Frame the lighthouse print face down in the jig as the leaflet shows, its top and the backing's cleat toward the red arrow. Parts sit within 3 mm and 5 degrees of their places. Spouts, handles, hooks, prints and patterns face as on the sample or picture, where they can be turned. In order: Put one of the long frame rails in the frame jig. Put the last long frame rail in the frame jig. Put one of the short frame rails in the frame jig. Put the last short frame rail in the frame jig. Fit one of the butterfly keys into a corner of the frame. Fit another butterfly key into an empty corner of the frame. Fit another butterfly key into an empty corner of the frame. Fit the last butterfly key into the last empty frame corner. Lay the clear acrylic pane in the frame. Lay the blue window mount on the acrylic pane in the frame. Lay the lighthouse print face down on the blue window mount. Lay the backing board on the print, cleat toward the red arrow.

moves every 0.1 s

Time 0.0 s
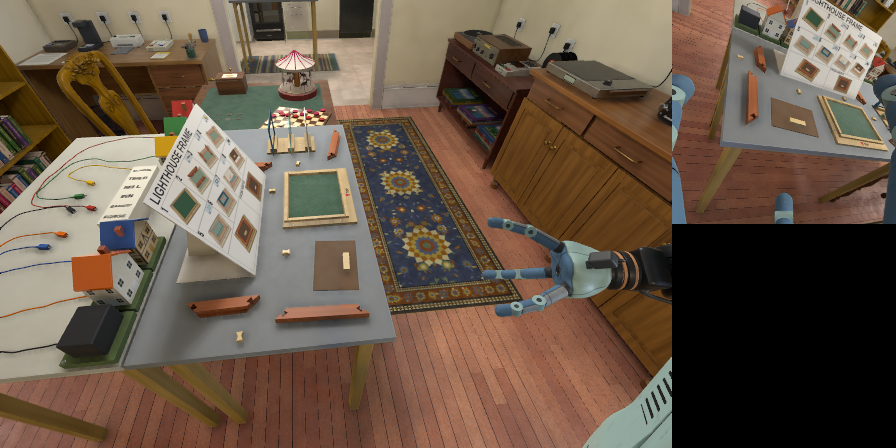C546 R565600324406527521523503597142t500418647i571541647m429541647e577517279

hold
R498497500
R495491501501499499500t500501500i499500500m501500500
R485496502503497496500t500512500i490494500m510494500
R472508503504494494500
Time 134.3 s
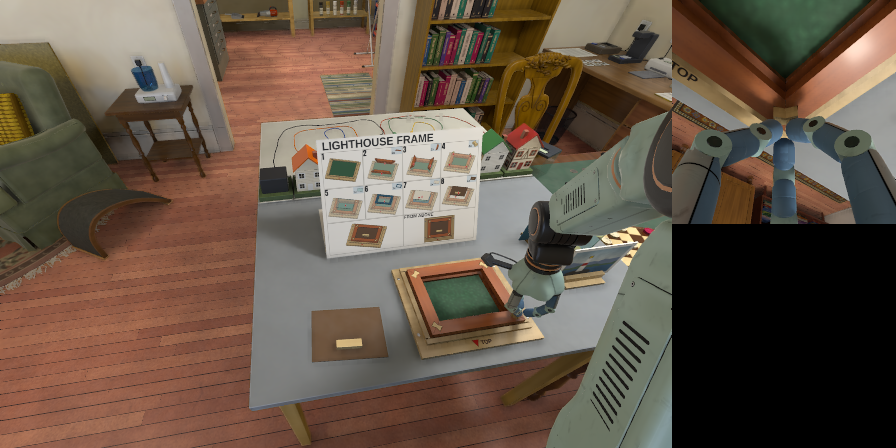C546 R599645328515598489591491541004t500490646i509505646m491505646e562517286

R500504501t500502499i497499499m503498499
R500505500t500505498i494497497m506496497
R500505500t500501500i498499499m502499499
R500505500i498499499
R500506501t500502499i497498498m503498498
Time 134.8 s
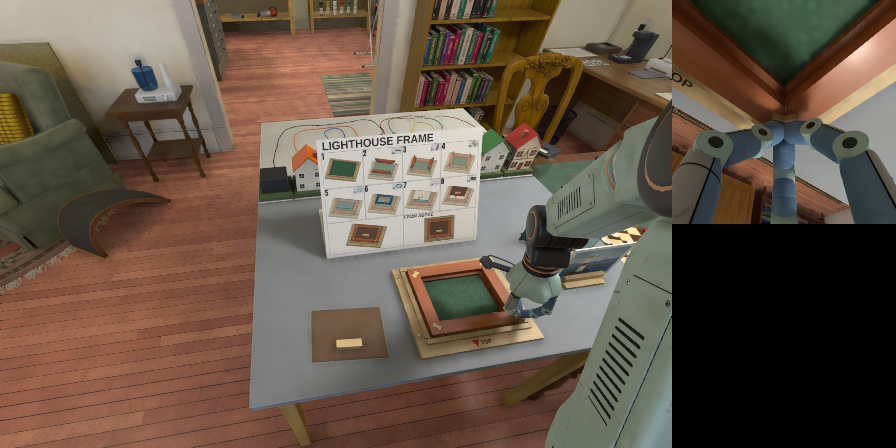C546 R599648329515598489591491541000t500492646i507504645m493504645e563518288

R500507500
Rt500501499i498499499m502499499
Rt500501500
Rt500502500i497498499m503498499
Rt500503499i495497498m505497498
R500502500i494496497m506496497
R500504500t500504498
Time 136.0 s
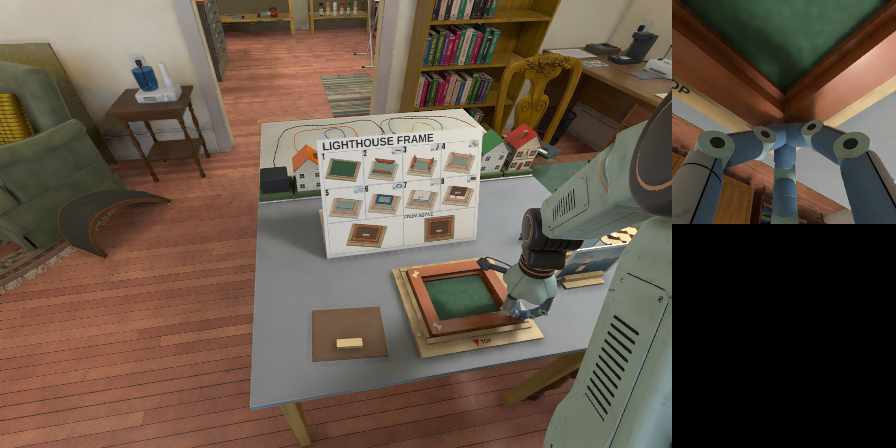C546 R599649329516598489591490541000t500495644i506505644m493505646e563519290

Rt500503499
hold
R501505499t500499501i499497499m504497497
R501498499t500492503i505501502m497501500
R501491499t500488503i510504502m492504501
R501485499t500489502i509504502m492504501
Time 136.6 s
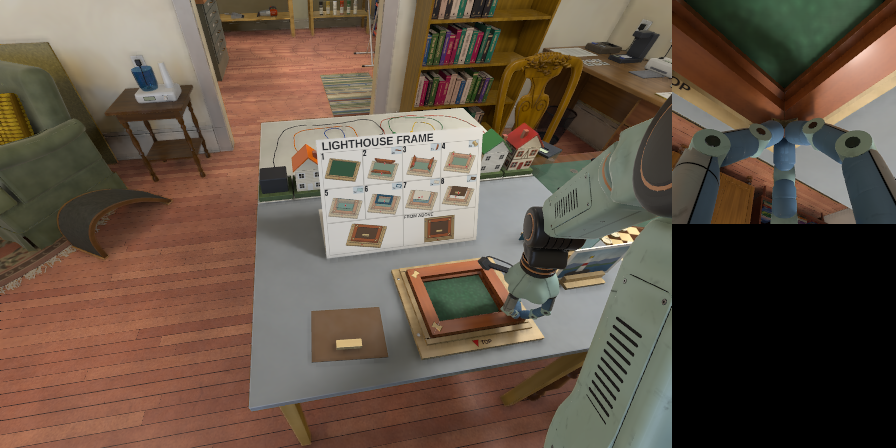C546 R598648329515598488591491541006t500489646i509506645m491506645e562518288

R500484500
R500487500
R500494500
R500498500
hold
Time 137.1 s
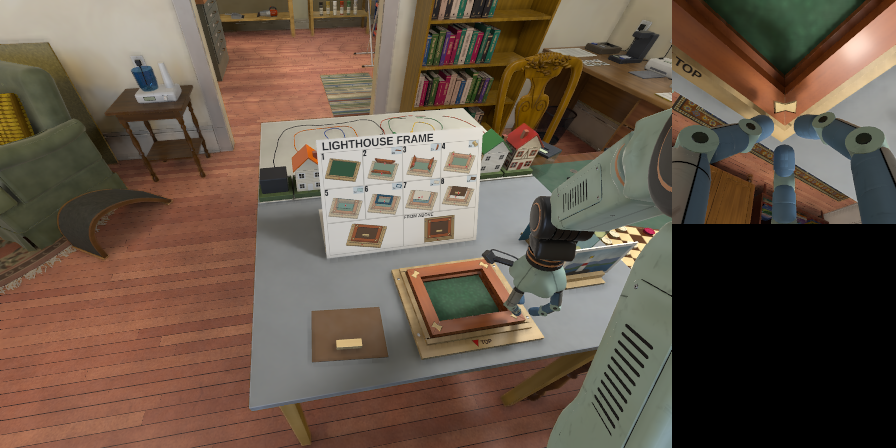C546 R599643329515598488591491541020t500482646i516509647m485509646e561516285

hold
R500492500
R500483500500499501500t500495500i504503500m495503500
R500473500501498501500
R500467500501497502500i504502500m496502500
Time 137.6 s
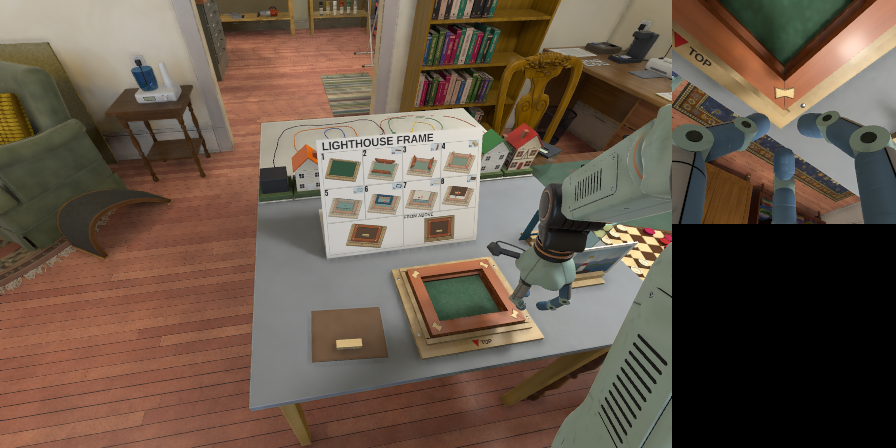C546 R599634329515598490590491543028t500478646i518511647m481511646e559514280

R500470501
R499479502500498501500
R499490501
R500496500
hold
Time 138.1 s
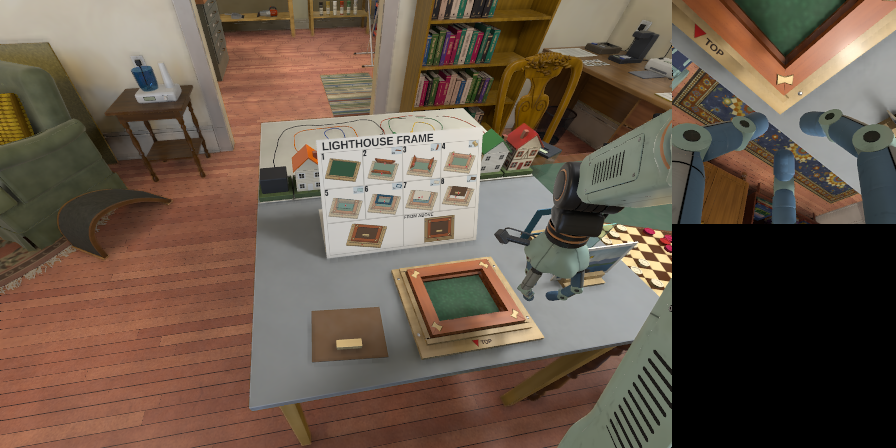C546 R598626329513599490589492545030t500477646i520511647m480511646e557511275

hold
hold
B499498500
B498495500
B497490500
B495486500
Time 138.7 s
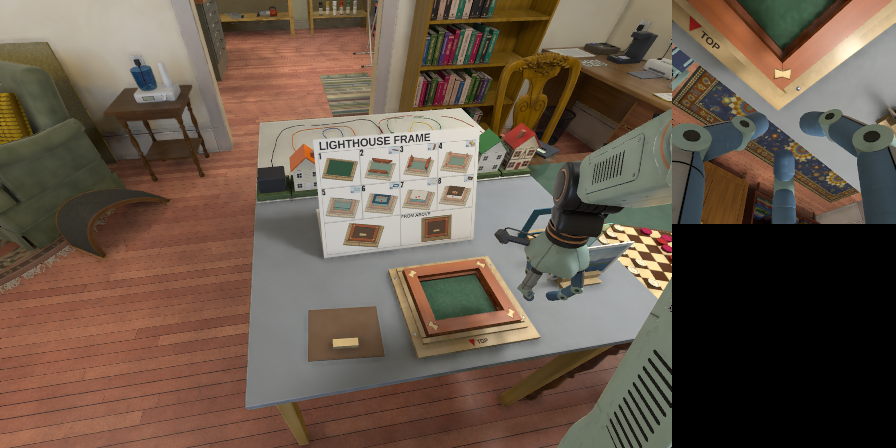C546 R598626329513599490589492545030t500477646i520511647m480511646e557511275

B494482500
B493479500
B492476500
B491473500
B490470500
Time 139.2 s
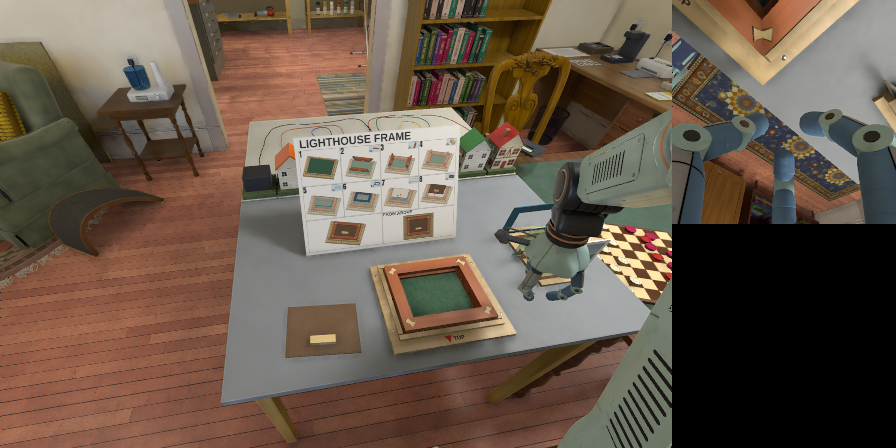C546 R598626329513599490589492545030t500477646i520511647m480511646e555511275

B489468500
B488465500
B488464500
B487463501
B487462501
